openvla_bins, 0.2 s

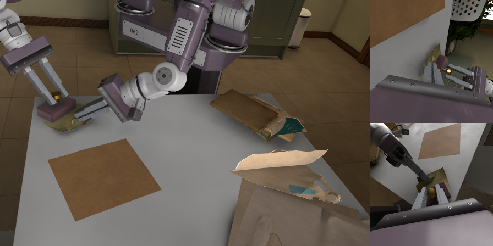R -327 -68 838, 49 82 31, -61 57 -55, 27. L -267 -22 847, -89 32 33, -46 -73 -51, 3. Camera 559, 16 -78 -61

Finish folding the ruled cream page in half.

128 128 128 128 128 128 0 127 124 125 126 138 138 59
